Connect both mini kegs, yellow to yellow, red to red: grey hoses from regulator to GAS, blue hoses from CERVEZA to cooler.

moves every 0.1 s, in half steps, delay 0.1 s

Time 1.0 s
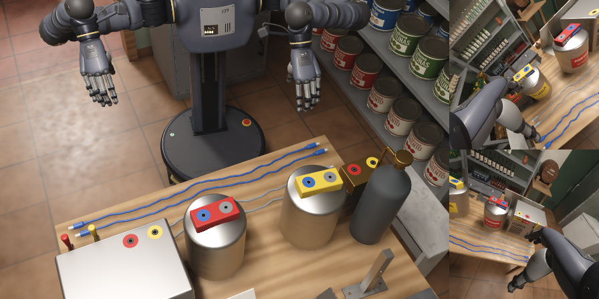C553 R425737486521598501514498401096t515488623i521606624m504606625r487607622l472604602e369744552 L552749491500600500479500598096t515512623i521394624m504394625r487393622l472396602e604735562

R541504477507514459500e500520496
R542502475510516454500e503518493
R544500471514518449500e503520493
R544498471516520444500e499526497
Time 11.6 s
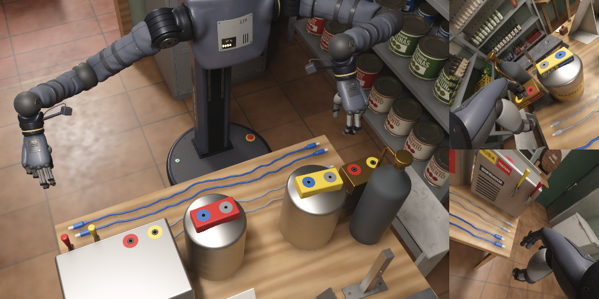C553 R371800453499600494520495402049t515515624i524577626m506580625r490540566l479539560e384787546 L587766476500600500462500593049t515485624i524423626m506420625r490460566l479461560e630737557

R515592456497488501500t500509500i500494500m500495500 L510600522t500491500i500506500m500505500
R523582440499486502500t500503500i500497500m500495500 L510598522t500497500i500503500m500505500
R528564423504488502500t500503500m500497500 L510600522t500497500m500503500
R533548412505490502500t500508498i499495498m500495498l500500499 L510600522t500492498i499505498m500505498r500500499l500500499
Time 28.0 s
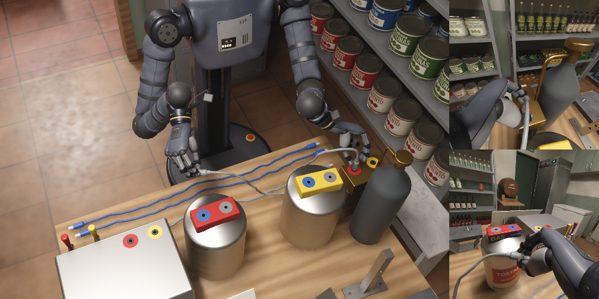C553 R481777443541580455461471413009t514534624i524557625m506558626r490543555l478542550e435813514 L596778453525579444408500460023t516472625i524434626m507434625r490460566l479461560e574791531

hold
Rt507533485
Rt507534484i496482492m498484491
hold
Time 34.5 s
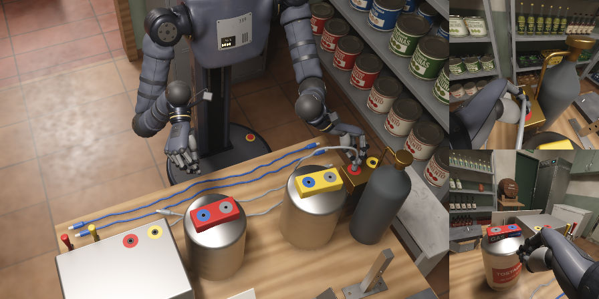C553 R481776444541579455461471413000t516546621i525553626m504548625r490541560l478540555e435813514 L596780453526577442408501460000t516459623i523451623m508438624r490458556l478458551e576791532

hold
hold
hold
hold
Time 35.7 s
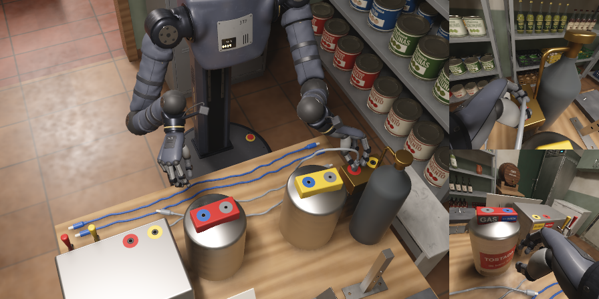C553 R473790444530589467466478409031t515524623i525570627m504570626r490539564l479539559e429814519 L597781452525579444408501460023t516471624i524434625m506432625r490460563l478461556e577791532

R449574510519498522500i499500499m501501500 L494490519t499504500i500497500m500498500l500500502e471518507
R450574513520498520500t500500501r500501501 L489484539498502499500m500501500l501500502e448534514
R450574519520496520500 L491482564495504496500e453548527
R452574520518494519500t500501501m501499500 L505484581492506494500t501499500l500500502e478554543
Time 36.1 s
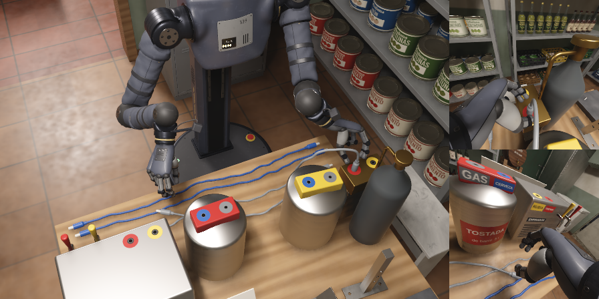C553 R461807447516597481470487405036t515521624i524572626m506572626r490540566l478539559e420813527 L595779458524578443408500462036t514479624i524428625m506428625r490460566l479461558e572794534

R458576516518494519500 L539504574488510492500e532554560
R466576513518494519500 L565524556487512490500l500500501e564552577
R481566507516496518500 L562528543489510491500e565542575
R491548500511498514500 L543518537490508493500e545530562
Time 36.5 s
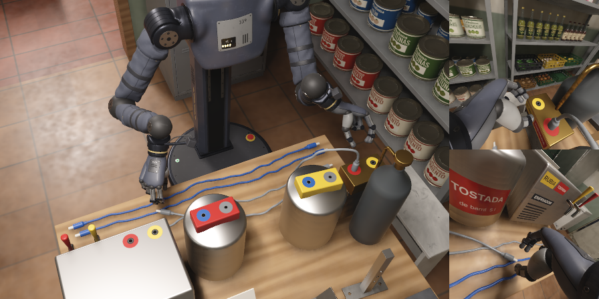C553 R452823451503600495476496403035t515522624i524572626m507571626r490540566l478539559e413812534 L605780472524571434405503468035t515478624i524428625m506429625r490460566l478461560e576806546

R495528496507498508500 L521506527494506495500
R497514497505498504500 L506502516496504498500
R501506498 L502500505
hold
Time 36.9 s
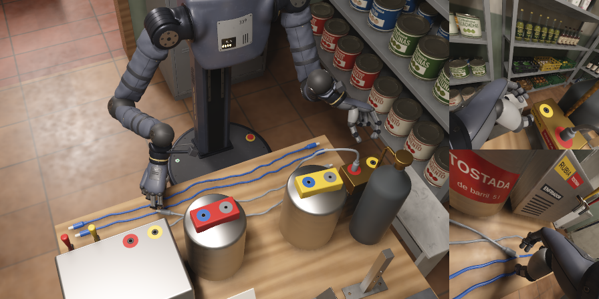C553 R451829451497600501477500403035t515522624i524572626m507571626r490540566l478539559e412812534 L609781477523568430404504472035t515478624i524428625m506429625r490460566l479461560e583811556

L502500501
hold
hold
hold
R510508493498498499500t500505500i500494500m500495500
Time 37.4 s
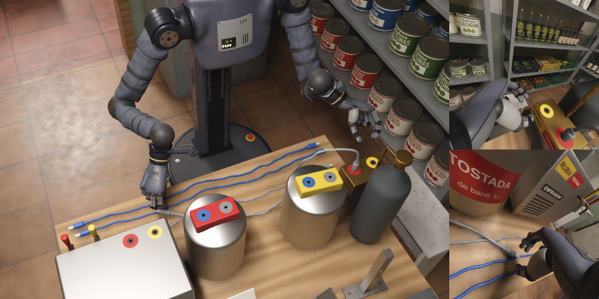C553 R451829451497600501477500403035t515522624i524572626m507571626r490540566l478539559e412812534 L609781477523568430404504472035t515478624i524428625m506429625r490460566l479461560e583811556

R519516487496496500500
R523526484495494502500t500505500
R522532486495494502500t501509498i499495499m500495498r500500499
R517538488496496500500t500501500i499500500m500499500r500500501
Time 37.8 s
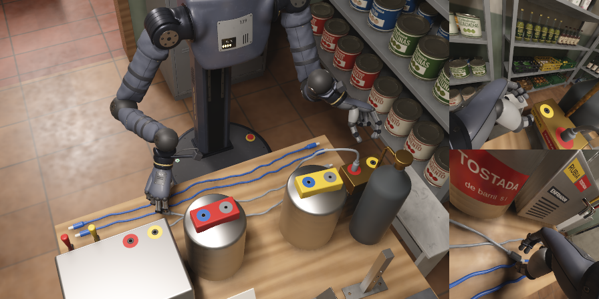C553 R455833448497600498481497402024t515527624i524566626m507566626r490540566l478539559e414813533 L609781477523568430404504472035t515478624i524428625m506429625r490460566l479461560e583811556

R508538493496496500500i500501500r500500501
R496532498e489498515
R484520502
R481508503
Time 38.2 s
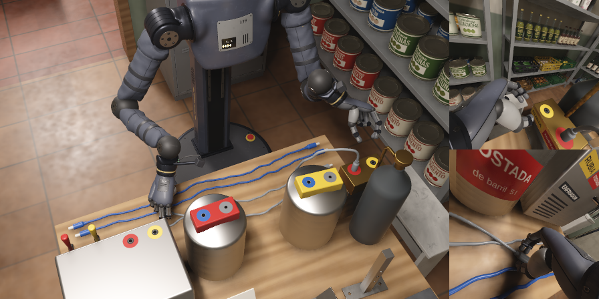C553 R456841447496600496483495402023t515528624i524566625m507566626r490540567l478539559e415814535 L609781477523568430404504472035t515478624i524428625m506429625r490460566l479461560e583811556

R486506502
hold
Rt497500500
Rt496500500
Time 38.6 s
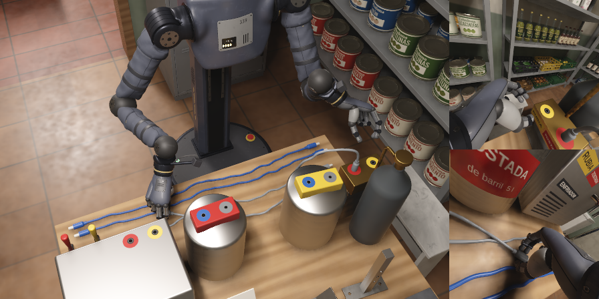C553 R454840447497600495483495402023t518528624i524566625m507566626r490540567l478539559e413813537 L609781477523568430404504472035t515478624i524428625m506429625r490460566l479461560e583811556

Rt495500500
Rt496504500i500496500m500495500
Rt497505500i500495500m500494500
Rt498505500i500495500m500494500
R496506500t498506500i500495500m500494500
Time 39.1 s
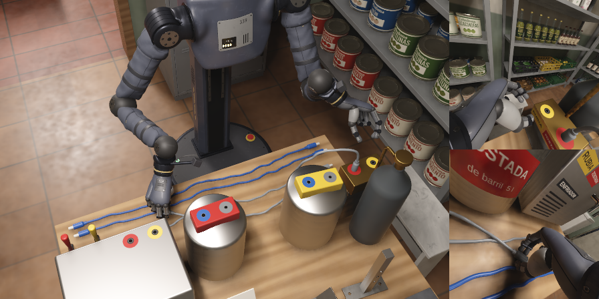C553 R454840447497600495483495402018t517529625i524562625m507561626r490540567l478539559e413813537 L609781477523568430404504472035t515478624i524428625m506429625r490460566l479461560e583811556

Rt498502499i500494500m500499499
Rt498505499i500498500m500497499r500500499
Rt499520494i498492497m499490496r500500498l501500499
Rt501534487i497485494m499483493r500500497l501500497
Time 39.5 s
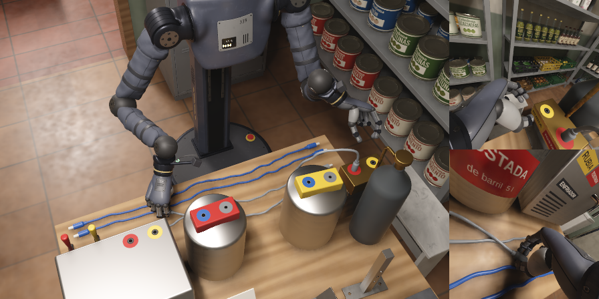C553 R454840447497600495483495402015t517529625i524559626m507559626r490540566l478539559e413813537 L609781477523568430404504472035t515478624i524428625m506429625r490460566l479461560e583811556

Rt504541479i496480491m498479489r500500497
Rm498480489r500500497l501500497
Rr500500497
Rt504540480r500500497l500501498
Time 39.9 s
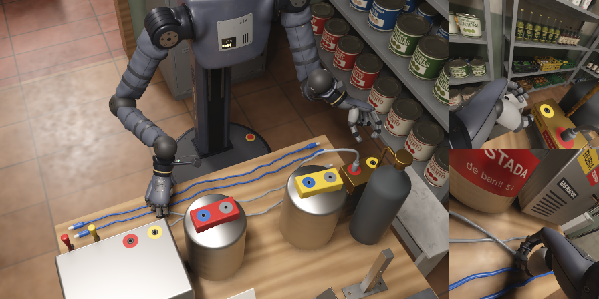C553 R454841447497600495483495402011t516533625i523559626m506558626r490540562l479539556e413813537 L609781477523568430404504472035t515478624i524428625m506429625r490460566l479461560e583811556

Rr500500497l500500498
R499498502
R501478507497502497500r500501497l500501498
R506452511494506493500
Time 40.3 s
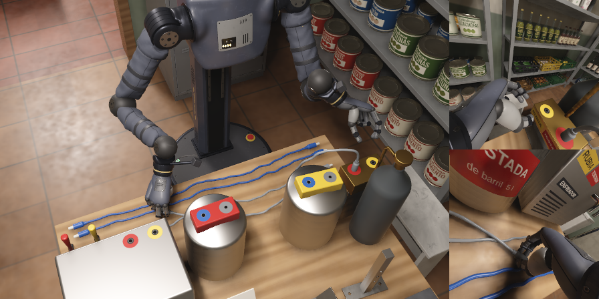C553 R454840447497600495483495402011t516533625i523559626m505558626r490540559l479539553e412813537 L609781477523568430404504472035t515478624i524428625m506429625r490460566l479461560e583811556

R517432516488514488500
R528426517481520483500r499501499l500501499
R531432514479522479500
R533440510479522479500
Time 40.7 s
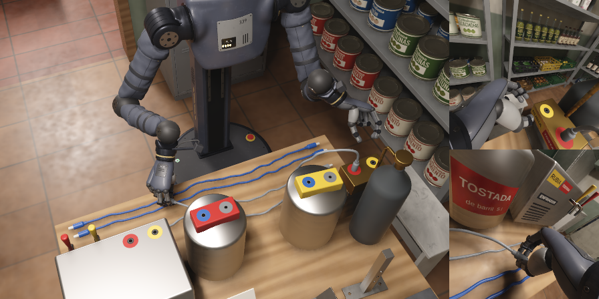C553 R458826450506599484471486405011t516533625i523559626m505558626r490541557l478541552e415815539 L609781477523568430404504472035t515478624i524428625m506429625r490460566l479461560e583811556

R532444506479520479500t503539480r500501499
R533448504479520478500
R532448501479520478500e545516498
R533448500479520478500e546514495
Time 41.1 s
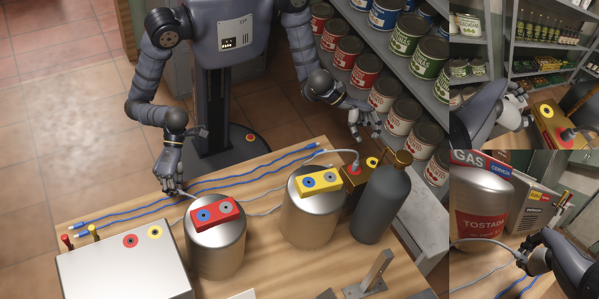C553 R466814451518593467454478414011t516533625i523559626m505558626r490542556l478542551e425819540 L609781477523568430404504472035t515478624i524428625m506429625r490460566l479461560e583811556

R534446498479520478500e552514493
R532446497479520478500e554512492
R531444494479520478500e556510488
R532444492479520478500e556506483
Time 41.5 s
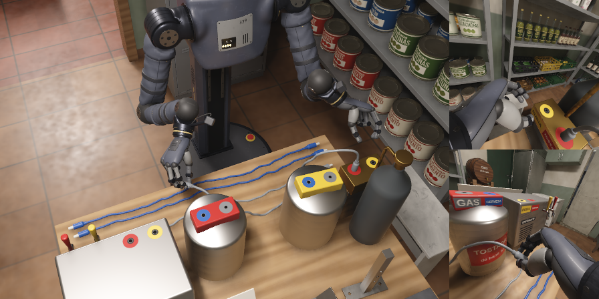C553 R473801449526582449437474426011t516533625i523559626m505558626r490542556l478542551e435822538 L609781477523568430404504472035t515478624i524428625m506429625r490460566l479461560e583811556

R531444490480520476500e536498468
R529442489480518476500e528492458
R528438486480518476500e523488449
R530438483480518476500e528484447
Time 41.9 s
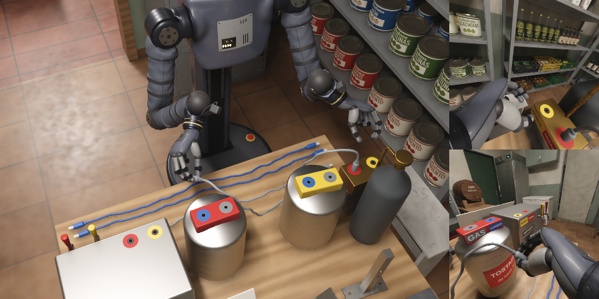C553 R480788446531568434423477441011t515533625i523559626m505558626r490542556l478542551e444822532 L609781477523568430404504472035t515478624i524428625m506429625r490460566l479461560e583811556

R527436479480518476500e525478443
R526436477478518475500e533478447
R525438474479516473500e546480457
R524440471481516474500e555482466
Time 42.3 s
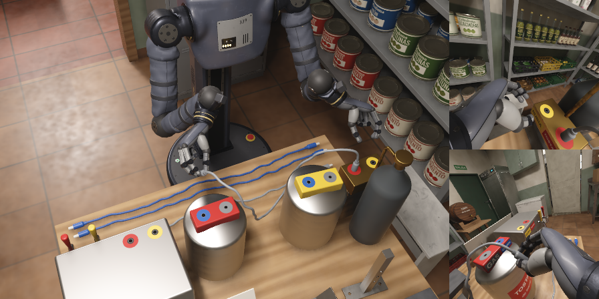C553 R486774441531551420412484455011t515533625i523559626m505558626r490542556l478542551e451818520 L609781477523568430404504472035t515478624i524428625m506429625r490460566l479461560e583811556

R521444468480518476500e553480471
R519454467480516476500e545482474
R516470470483514479500e522484475
R510482474486512483500e503484475
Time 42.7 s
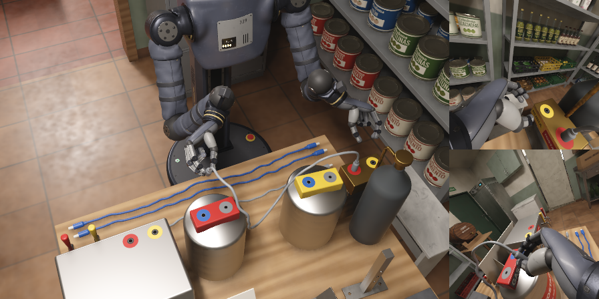C553 R490762433529533410405495468011t515533625i523559626m505558626r490542556l478542551e462814513 L609782477523568430404504472035t515478624i524428625m506429625r490460566l479461560e583811556

R505492480490508489500e497488483
R502498490494504495500t502539480i497479490r500501499e498496495
hold
R500500500500500500500
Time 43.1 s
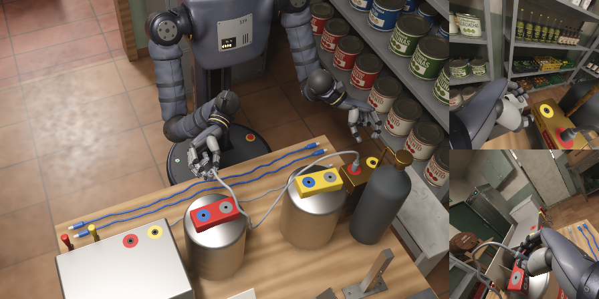C553 R491760430525525407404500474011t515532625i525558625m505558626r490543556l478542551e462812509 L609781477523568430404504472035t515478624i524428625m506429625r490460566l479461560e583811556

hold
R500500500t506540480i494483492m500479488
hold
Rt508540480m499478488
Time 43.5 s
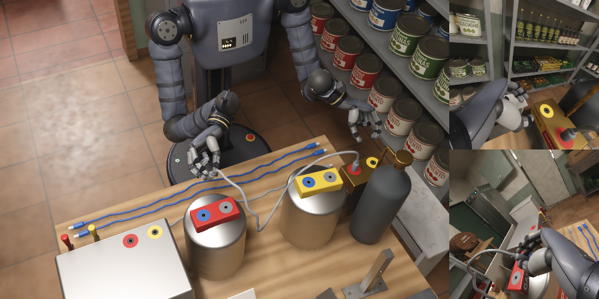C553 R491760430525526407404500474009t511532624i527554624m506560626r490543556l478542551e462812509 L609781477523568430404504472035t515478624i524428625m506429625r490460566l479461560e583811556

hold
Rt511540480
hold
Rt512540479i492485492m496478488
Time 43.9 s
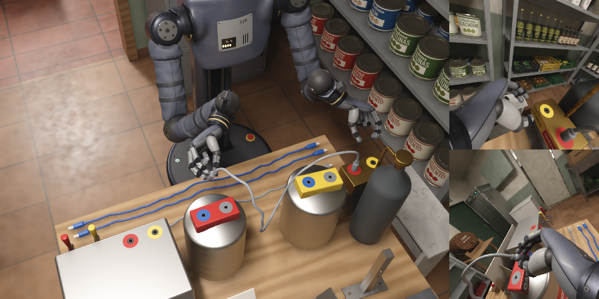C553 R491760430525526407404500474009t510532624i528553624m509560626r490543556l478542551e462812509 L609781477523568430404504472035t515478624i524428625m506429625r490460566l479461560e583811556

hold
Rt513540480i492484492m497477488
Rm499476487
Rt512541479i492482491
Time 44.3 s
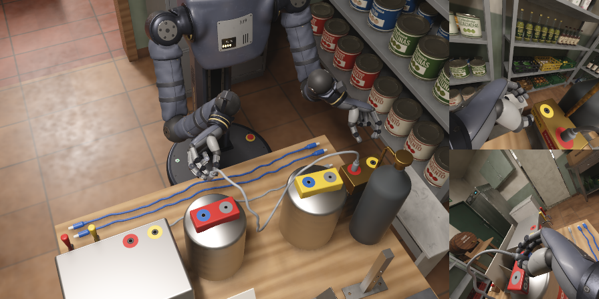C553 R491760430525526407404500474009t513532625i529553624m505559626r490543556l478542551e462812509 L609781477523568430404504472035t515478624i524428625m506429625r490460566l479461560e583811556

Ri490482490
hold
Rt503524488i497490496m500493497l500500499
Rt503524486i496486494m500497499
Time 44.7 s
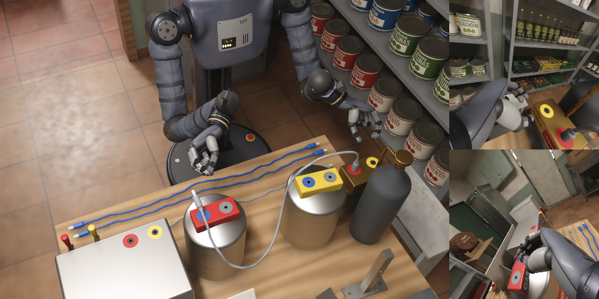C553 R491760430525526407404500474000t516548620i524552623m505541617r490543556l478542551e462812509 L609781477523568430404504472035t515478624i524428625m506429625r490460566l479461560e583811556

Rt499494505i500500502m501509508r500497510l501497509
Rt499492505i499498501
Ri500496500
Rt500506498i498491497m500501501r500500501l500501501
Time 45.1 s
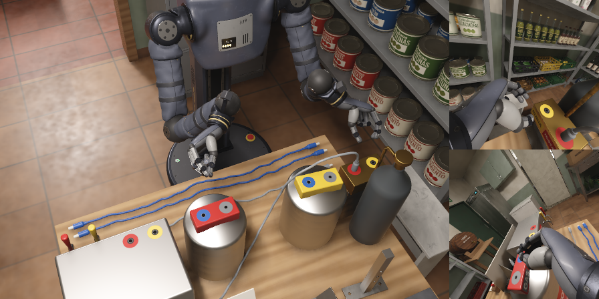C553 R491760430525526407404500474000t516548622i524555626m505544622r490540565l479538559e462812509 L609781477523568430404504472035t515478624i524428625m506429625r490460566l479461560e583811556

Rt500508497r500500497l501500497
Rt499499501i498496499m501504502l501500497
Rt499497501i499497499m500505503r500500497l501500497
Rt499497500i499497499r500500497l500500498
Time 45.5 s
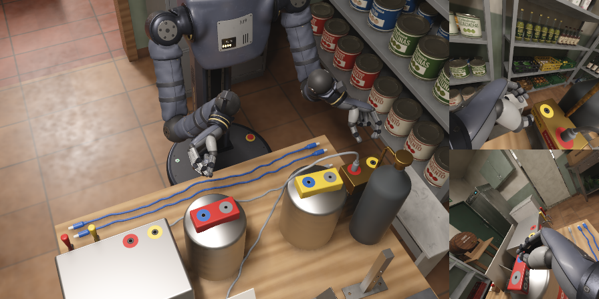C553 R491760430525526407404500474000t517549623i525554626m505544622r490540563l479539557e462812509 L609781477523568430404504472035t515478624i524428625m506429625r490460566l479461560e583811556

Rt498497500r500501498l500501498
hold
R509502491497500497500r500501500e494496493
R517506477492502494500e487492485
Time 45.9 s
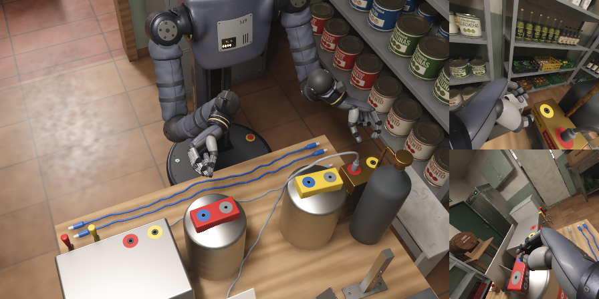C553 R491760429526525407404500474000t516548622i525554626m505544622r490541560l479540555e462812509 L609781477523568430404504472035t515478624i524428625m506429625r490460566l479461560e583811556

R513506480492502494500t499498500e488494488
Re495498498
Rt499497500
Ri499498499
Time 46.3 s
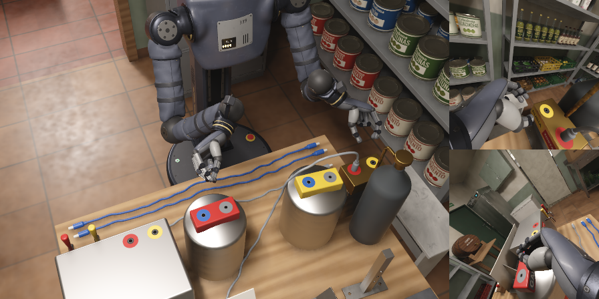C553 R493761426525520405403502474000t517548622i525554626m505544622r490541560l479540555e460810507 L609781477523568430404504472035t515478624i524428625m506429625r490460566l479461560e583811556

Rm499505503
hold
R499502506t499496501i500499500m499507503
R499508526500498500500t499486502i501509501m500516504r500500502l500500502
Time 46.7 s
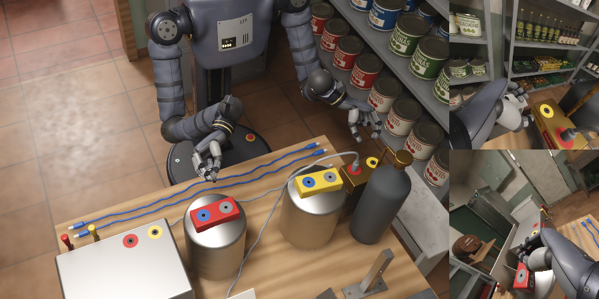C553 R493761426526520405403502474000t516547621i525554626m505545623r490541560l479540555e460810507 L609781477523568430404504472035t515478624i524428625m506429625r490460566l479461560e583811556

R506522545500496500500t499472503i501521502m500529504l500499504
R526542554500494500500t499469501i501522500m500529501
R545556551497494501500t500479500i499518499m501520499r500500502e495528546
R555562544497496501500t500490500m501509499l500500502e500524544
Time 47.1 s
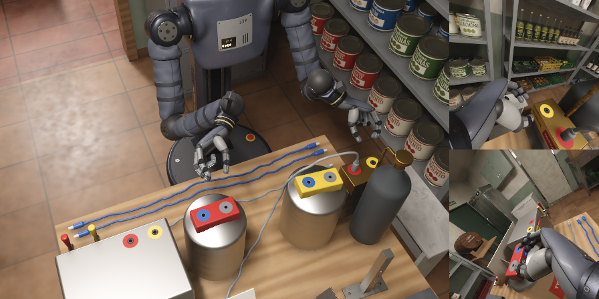C553 R497768436529520406404502471041t515519624i526574627m504575626r490541563l479539558e459815514 L609781477523568430404504472035t515478624i524428625m506429625r490460566l479461560e583811556

R559564540500496500500r500500502l500500501e507520543
R560564538500494500500i499501500r500500502e510518542
R559564540499494502500t500501500e509516539
R558566541497494501500i499499499m501499499e508514536
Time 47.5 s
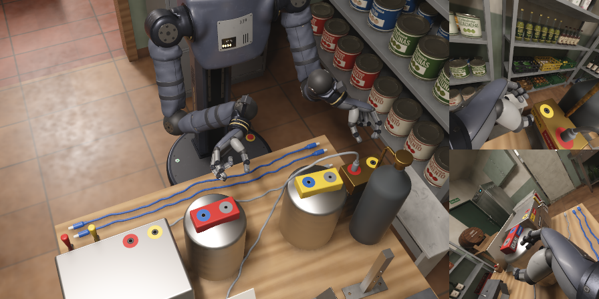C553 R510781444532519407405501468052t515513624i524581626m505580626r490541565l479539559e460819523 L609781477523568430404504472035t515478624i524428625m506429625r490460566l479461560e583811556

R557566543498494499500e508512536
R554564546500494500500
R548558545498494499500
R536548536
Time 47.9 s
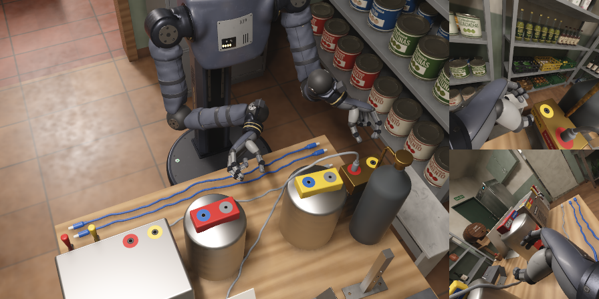C553 R523795454536518408407500464051t515514624i524580625m506579625r490541566l479539559e462822531 L609781477523568430404504472035t515478624i524428625m506429625r490460566l479461560e583811556

R524534524500496500500
R515518515
R507510508
hold
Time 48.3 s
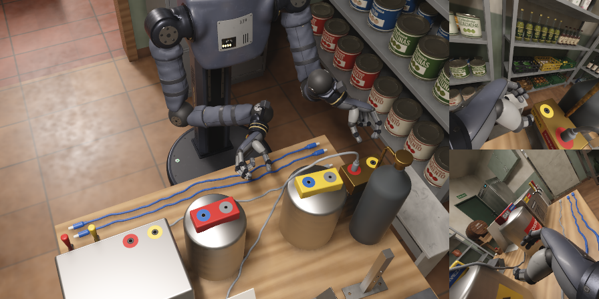C553 R528802459538517409408500462051t515514624i524580625m506579625r490541566l479539559e463823536 L609781477523568430404504472035t515478624i524428625m506429625r490460566l479461560e583811556

R500500500
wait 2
R502510481500496500500
R506520463501490503500t500510500i500495500m500496500r500500499l500500499
R507528450501488503500t500503500i500497500m500497500r500500501l501500500e481494469
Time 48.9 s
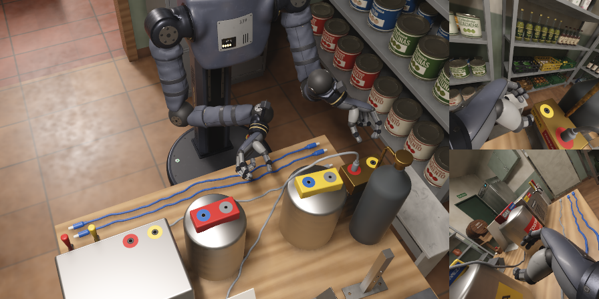C553 R528803458539518409408500461051t515514624i524580625m506579625r490541566l479539559e463823536 L609781477523568430404504472035t515478624i524428625m506429625r490460566l479461560e583811556

R505530445502488501500t500511499i500494500m500495499r499500500l500500499e480492467
R503532444502488501500t500498500i500500501m500500501r500500501l500500501
R504532447502488501500i500501500
R507532446502488501500m500502501
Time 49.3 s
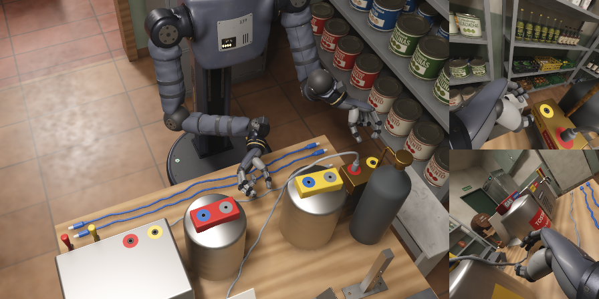C553 R529809446546519413412500453038t515522624i524575625m506575625r490540566l479539559e459822529 L609781477523568430404504472035t515478624i524428625m506429625r490460566l479461560e583811556

R509532445502488501500
R514528445502490501500
R519524447502492501500e509486465
R523518453502494501500
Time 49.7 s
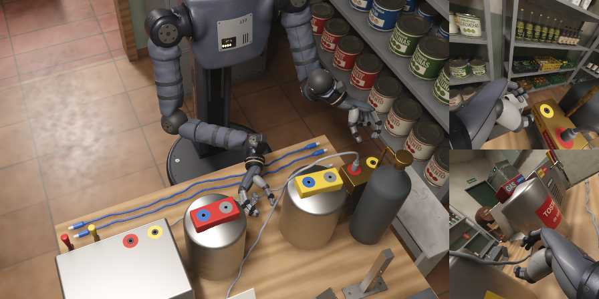C553 R532816434553520418416500446044t515518624i524577625m506577626r490541566l478539560e458820524 L609781477523568430404504472035t515478624i524428625m506429625r490460566l479461560e583811556

R522514462
R516508474
R508502486
R502500495
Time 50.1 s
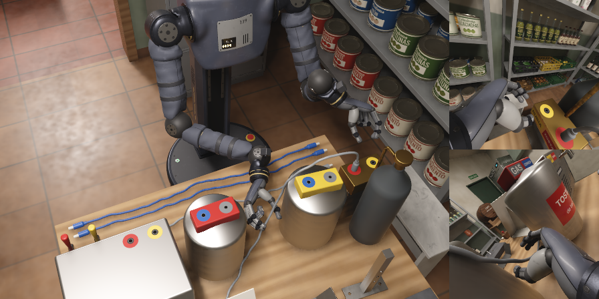C553 R536820426555521419417500444044t515517624i524577625m506577626r490541566l478539560e463817518 L609781477523568430404504472035t515478624i524428625m506429625r490460566l479461560e583811556

hold
hold
hold
Rt500505500i500495500m500494499
hold
